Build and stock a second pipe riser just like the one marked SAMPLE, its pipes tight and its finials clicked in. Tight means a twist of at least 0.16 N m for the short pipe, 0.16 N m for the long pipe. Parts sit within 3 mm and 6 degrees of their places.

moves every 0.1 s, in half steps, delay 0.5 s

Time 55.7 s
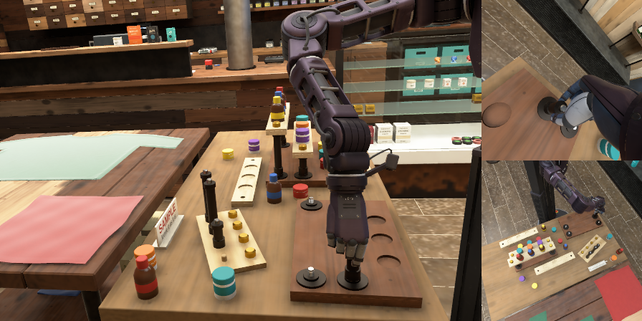C520 R541601394504595531487531406011t513522605i513554605m506538553r491535547l482534543e531515458

R502500499503534501500
R500500500501534502500
R500500500500532500500e501504497
R500500500502524499500
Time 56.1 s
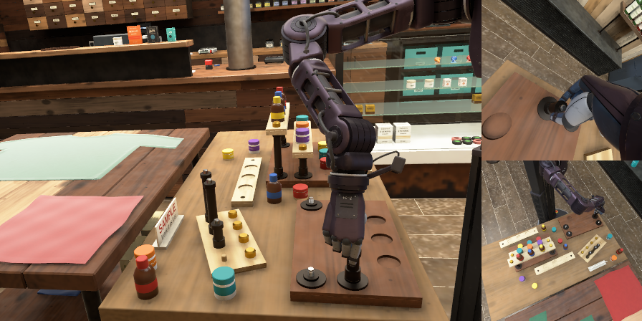C520 R541601395511595529466531411010t513523604i513554605m506538553r492536547l482535543e531517459

R500500500503516501500
R500500500503514501500
R500500500502512499500
R502500499500500500500t512537481
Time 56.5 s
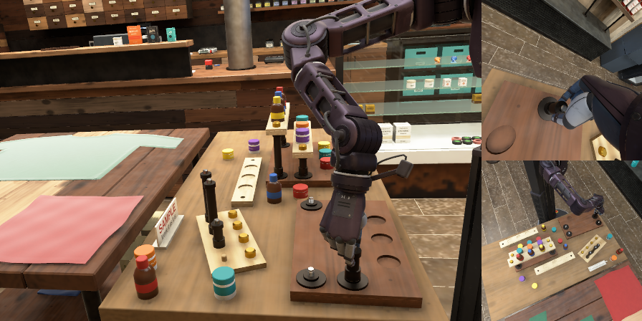C520 R541602394517595525446531421010t510523604i513554605m506538553r492536547l482535543e532519459

hold
hold
hold
hold
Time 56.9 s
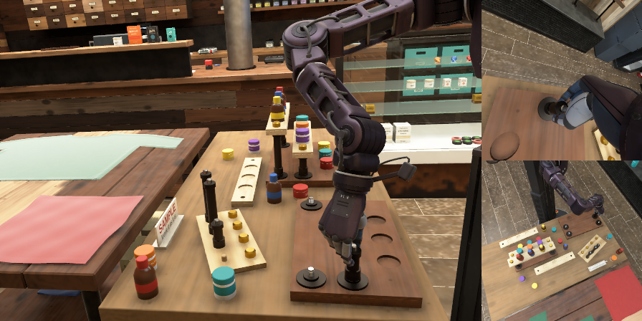C520 R541602394520595523437531428010t508523604i513554605m506538553r492536547l482535543e532520459

R502500499502502499500
R500500500503510501500t513537481i507467482
R498500501504520500500
R498500501504524500500
R500500500502524499500
R500500500502516499500
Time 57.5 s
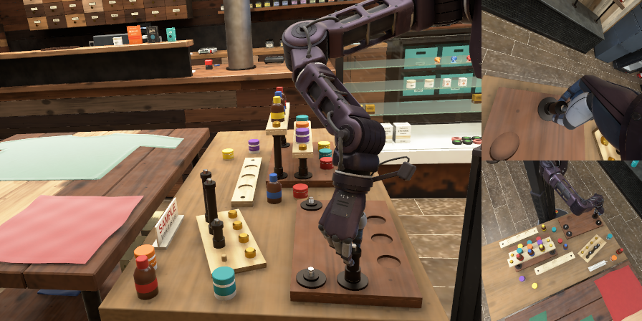C520 R541602394520595523438530427010t509523604i513554605m506538553r492536547l482535543e532520459

hold
Rt513538480
hold
hold
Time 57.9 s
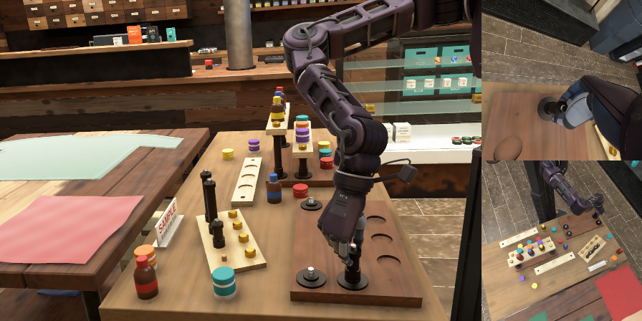C520 R541602394523595521430531436011t510523604i513554605m506538553r492536547l482535543e532521459

Rt508521493i503482493
R500498500t499500500i500499500
R500496500t500498500i500502500
R502496499t500496500i499504500
Rt501490499i499510500m500499502r500500501l500500501
Rt502487499i499515500m500499505r500498505l500499503
Rt502491500i499510500m500498506r500499503
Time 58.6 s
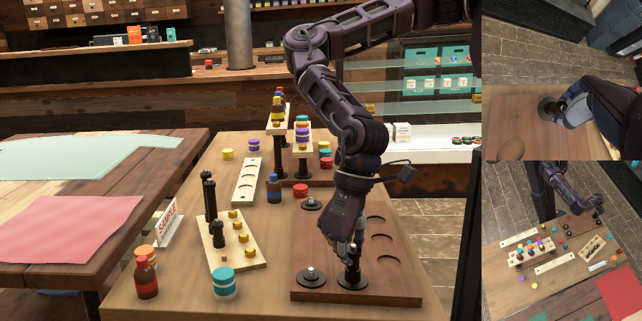C520 R541602394524595520427531439011t510522604i514554605m506538553r492536547l482535543e532521459

Rt502497500m500499506r500498505l500498504
Rm500500505r500500503l500500503
R503488501
R501468502i500501500r500500502l501500501
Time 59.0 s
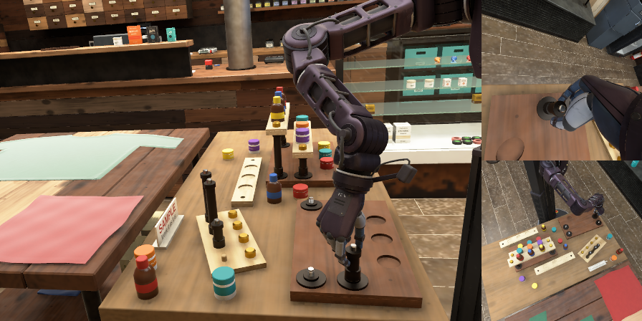C520 R540601395525595521427532440021t510515604i513561605m506537554r492536547l482535544e532521459

R490450511499500503500l500500501
R474442526498500504500e487454536
R454446543496500505500r500500501l500500501
R435456559495500508500
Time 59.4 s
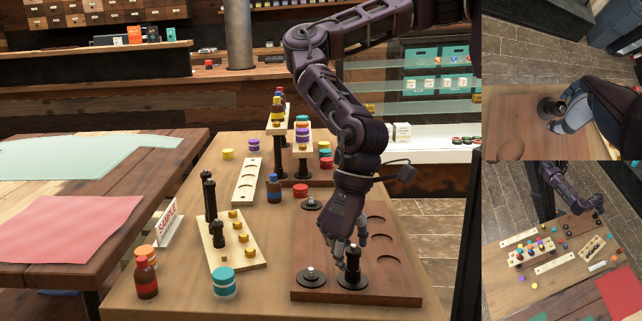C520 R540601395525595521427532440030t512509604i513569605m506536561r492535553l482533548e532521459

R424468568494500509500
R422476572494500509500r500499501
R420480573494500509500
R419484574494500509500e514482576
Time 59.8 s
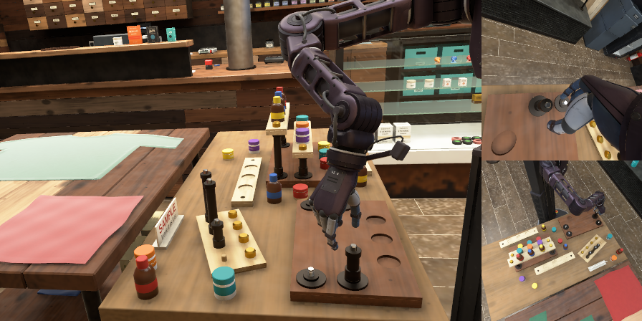C520 R536591398523595519426530439031t512510604i513569605m506536562r492534554l482533549e530515463

R419488574492500510500e517486569
R419488574493500511500e519486566
R420490573493498511500e518494552
R420490573492498510500e519492549
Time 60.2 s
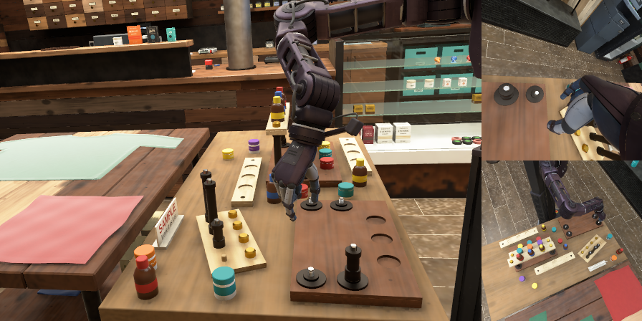C520 R520585412517597515425523438031t512510604i513569605m506536562r492534555l482533550e530509480

R420490573492500510500e518494541
R420490573492500510500e516496533
R426492567494500509500
R435494559494500509500
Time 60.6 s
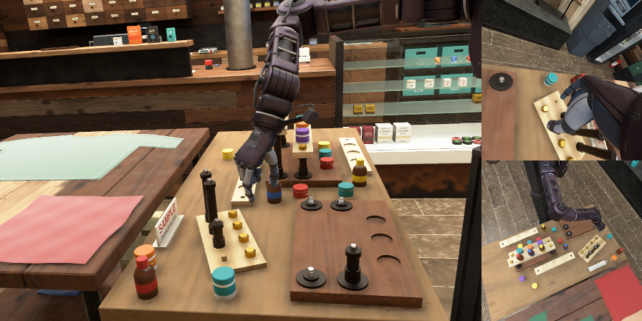C520 R502582427510599510424514437031t512510604i513569605m506536562r492533556l482533550e533506495

R454498543495500508500
R474506526
R489510512499500503500
hold
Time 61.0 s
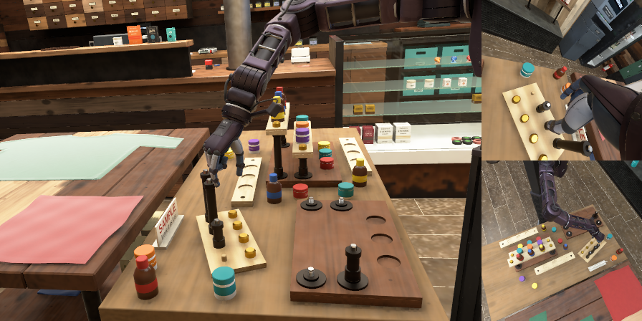C520 R485581442504600504424506436031t512510604i513569605m506536562r492533556l482533550e536505503

hold
hold
hold
hold
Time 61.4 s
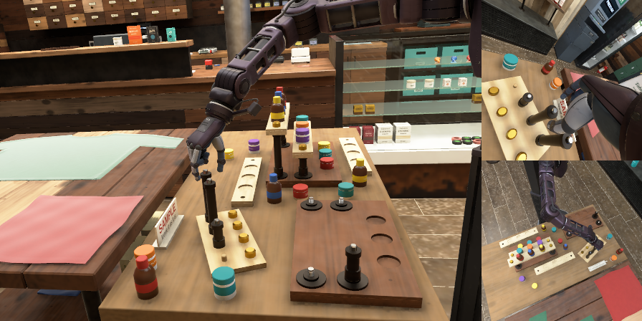C520 R476581450501600501424501435031t512510604i513569605m506536562r492533556l482533550e537506505

hold
R504498495
hold
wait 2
R503514501t500506500i500495500
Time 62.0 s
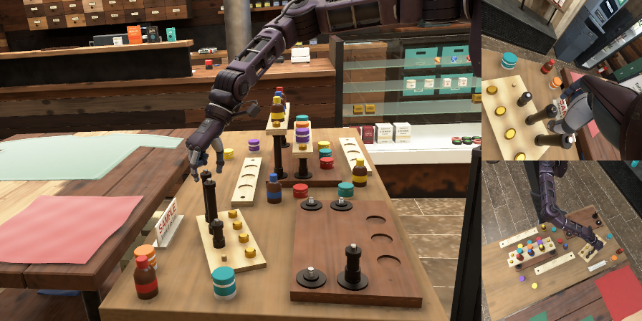C520 R475582450500600501424500435031t512510604i513569605m506536562r492533556l482533550e537506505

R503526501
R503530501i500495500
R502522499t500504500i500495500
R503512501t500503500i500495500
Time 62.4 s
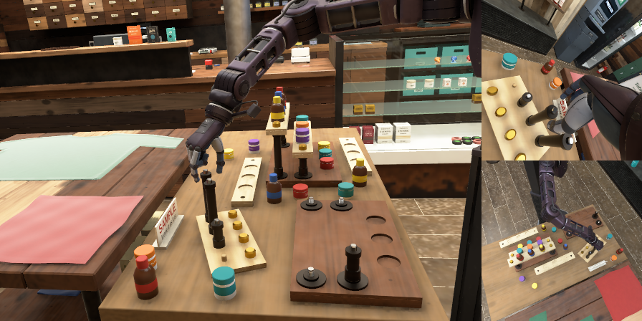C520 R476582450500600501424500435031t512510604i513569605m506536562r492533556l482533550e537506505

Rt500503500i500495500
Rt500503500i500495500
Rt500503500i500495500
Rt500503500i500495500
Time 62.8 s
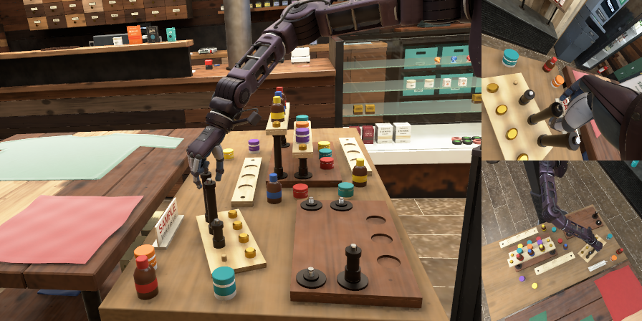C520 R476587450500600501424501435023t512515604i513564605m506536562r492533556l482533550e537508503

Rt500503500i500495500
Rt500499500i500498499
Rt501512497i502487496m500500499r500500499
Rt503525492i505475490m500500497r500500497l501500498
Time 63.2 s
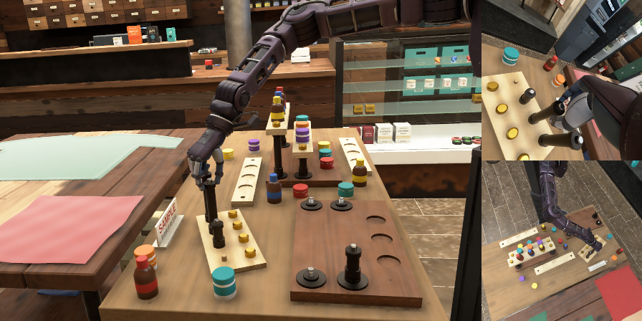C520 R476588450500600501424500435017t512518604i513559605m506536562r492533556l482533550e536509503

R503488498t504535485i506469484
R503468498m500500497
R511450495500494500500t504534485i507469484m500500497r500500498l500500498
R526442493500486500500t503530488i505472487r500500498
R542446488500478500500t503533485i506469484m500500497r500500498l500500498
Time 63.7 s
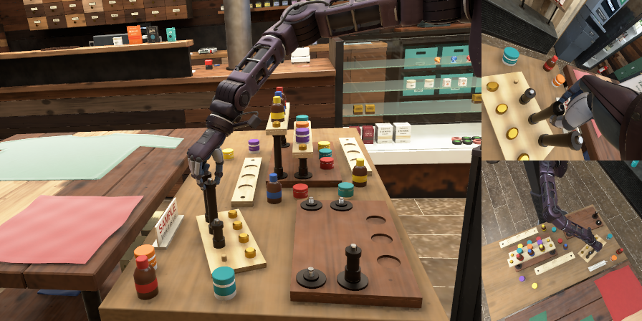C520 R476588450500600501424500435014t512519604i513555605m506536562r492533556l482533550e536509503

R553454483500472500500r500500498l500500498
R558464480500466500500t504533485m500500497r500500498
R561472477500464500500r500500498l500501498
R559478473500462500500
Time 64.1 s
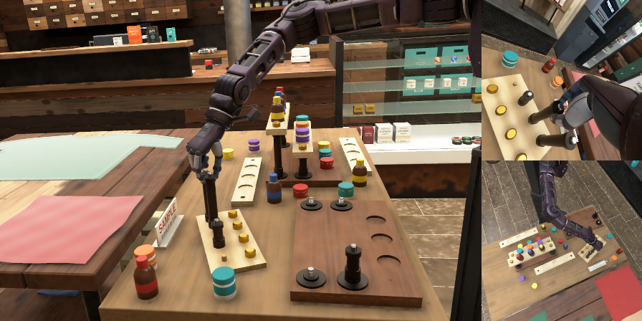C520 R476583450500600501425500434011t513521604i513554605m506537558r492533553l482533547e537507505

R557480470502462499500m500501499r500501498e501490506
R555484468501462497500
R552486466499462498500
R549488465499462498500
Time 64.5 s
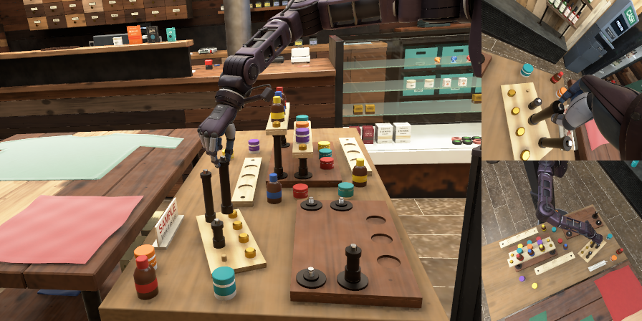C520 R486573447499600501438500421011t511522604i513554605m506537555r492533550l482533545e541504511

R548488463500462500500
R546490460502462499500t506533485r500501499l500501499
R542490458502462499500
R538492455499462498500
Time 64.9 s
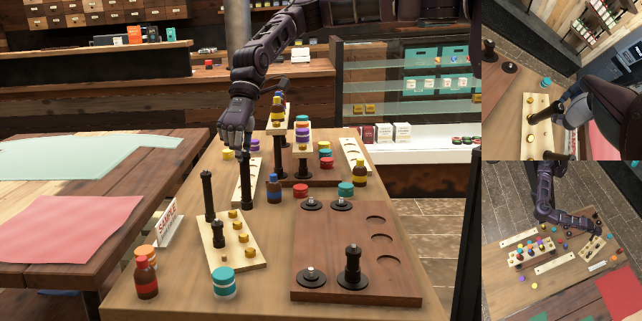C520 R497570442499600501462501408011t511522604i513554605m506537553r492534548l482534544e542502513

R537492454499462498500
R534494453500462500500r499501500
R532496449500464500500e477496455
R530496446500462500500
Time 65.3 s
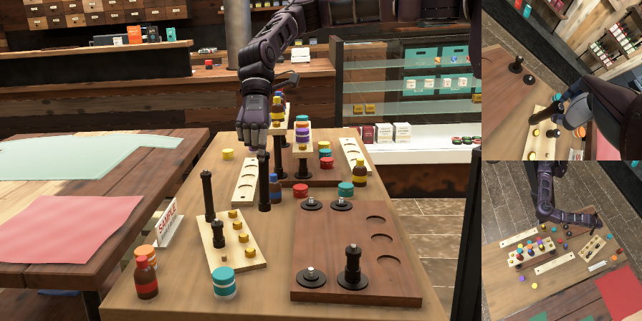C520 R506568435499600501488501401011t511522604i513554605m506538553r492534548l482535543e540503511

R527496445500462500500
R525500445500462500500
R521504442500464500500
R520508441500464500500
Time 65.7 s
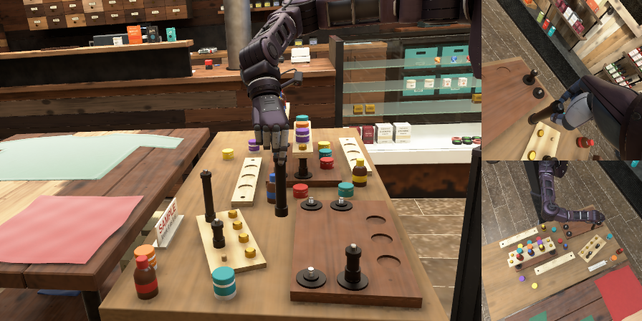C520 R513566426500600501513501401011t512522604i513554605m506538553r492535547l482535543e537503504

R517512440500464500500
R515522444500466500500
R512532450500472500500
R509536466500482500500
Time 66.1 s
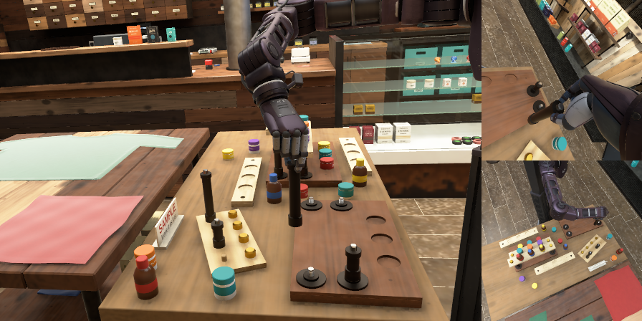C520 R519566414499600501542501409011t513522604i513554605m506538553r491536547l482535543e532504492

R506536482500490500500e502518466
R504526495
R502512499
R503504501499500503500
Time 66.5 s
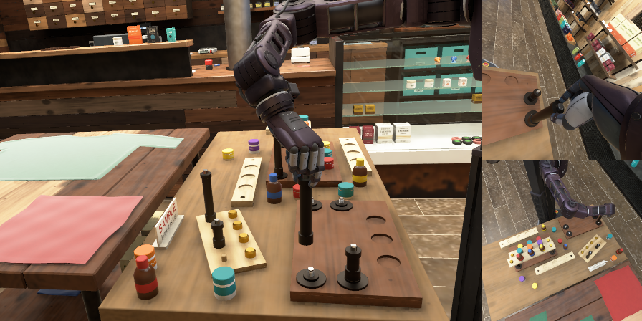C520 R522570402500600501564501423011t513522604i513554605m506538553r491536547l482535543e529508477

hold
R502496499
hold
R503498498
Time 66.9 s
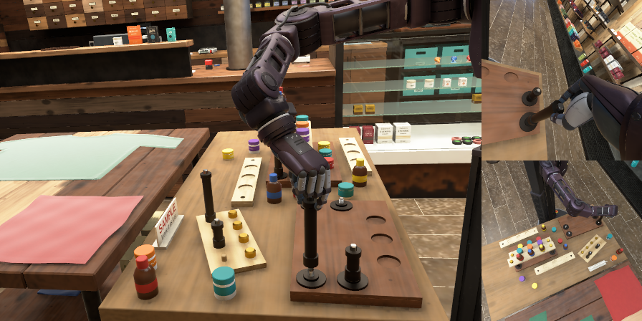C520 R523576397500600501571500430011t513522604i513554605m506538553r491536547l482535543e530512469

R503502498
R502506499
R502506499
R503508501t506533485
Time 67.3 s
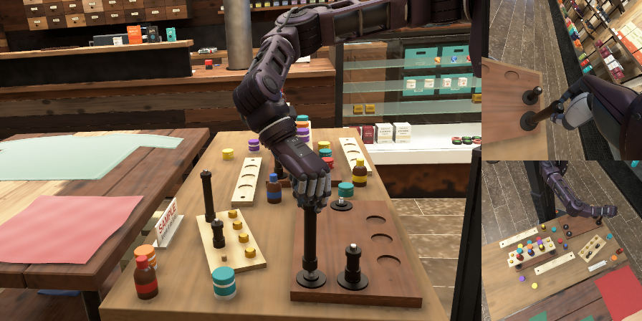C520 R523578397499600501571501430011t513522604i513554605m506538553r491536547l482535543e530513469

R504508500
R504508500
R502508499
hold
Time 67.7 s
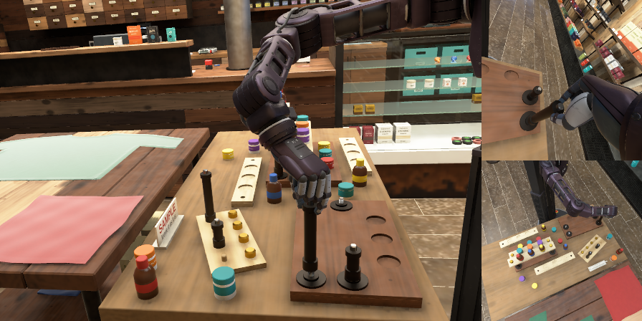C520 R523579397499600501571501430011t513522604i513554605m506538553r491536547l482535543e530513468

R504496500
hold
R503498501
hold
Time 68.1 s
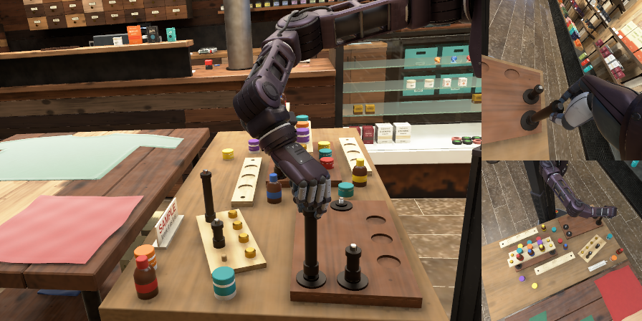C520 R523580397499600501571501430011t514522604i513554605m506538553r491536547l482535543e530515468

hold
hold
R503498501500516500500
R503498501500536500500t502529488i505472487m500500499
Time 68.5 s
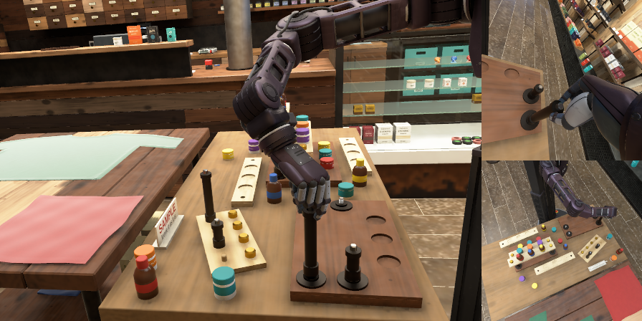C520 R523581397499600501571501430011t515522604i513554605m506538553r491536547l482535543e530515468

R503498501501562502500t501525491i504475490
R501500502501580502500t502523492i504477491e498466546
R501500502498578501500t502521493i503479492
R501500502498566501500t503520493i503480492
R501500502500560500500t502519494i503481493
